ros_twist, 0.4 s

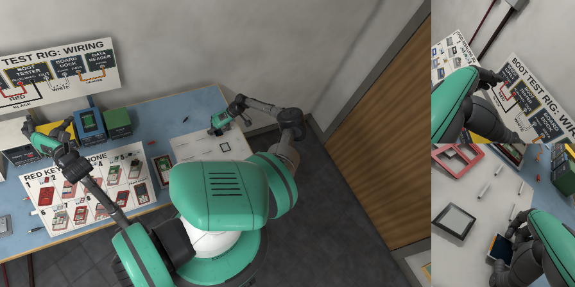R 446 -386 4, 0 0 -100, 21 98 0, 23, tips 16 20 107, 17 72 108, 7 44 69, -10 40 61, -20 39 55. L 541 239 460, 86 -44 -27, -47 -88 -4, 96, tips 15 12 123, 21 -106 124, 4 -106 125, -13 -107 122, -28 -104 102. Base. Camera -148 215 1326, 36 -36 -86, -56 -82 11

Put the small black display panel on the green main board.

right_twist: {linear: {x: -0.002, y: 0.013, z: 0.031}, angular: {x: 0.00, y: 0.00, z: 0.00}}
right_gripper: {position: 0.008}
right_thumb: {thumb_x: 0.000, thumb_y: 0.000, thumb_z: 0.000}
right_index: {index_x: 0.000, index_y: 0.000, index_z: 0.000}
right_middle: {middle_x: 0.000, middle_y: 0.000, middle_z: -0.008}
right_ring: {ring_x: 0.000, ring_y: 0.001, ring_z: -0.006}
right_little: {little_x: -0.002, little_y: 0.000, little_z: -0.005}
left_twist: {linear: {x: 0.000, y: 0.000, z: 0.000}, angular: {x: 0.00, y: 0.00, z: 0.00}}
left_gripper: {position: 0.096}
left_thumb: {thumb_x: 0.000, thumb_y: 0.000, thumb_z: 0.000}
left_index: {index_x: 0.000, index_y: 0.000, index_z: 0.000}
left_middle: {middle_x: 0.000, middle_y: 0.000, middle_z: 0.000}
left_ring: {ring_x: 0.000, ring_y: 0.000, ring_z: 0.000}
left_little: {little_x: 0.000, little_y: 0.000, little_z: 0.000}
cmd_vel: {linear: {x: 0.000, y: 0.000}, angular: {z: 0.000}}
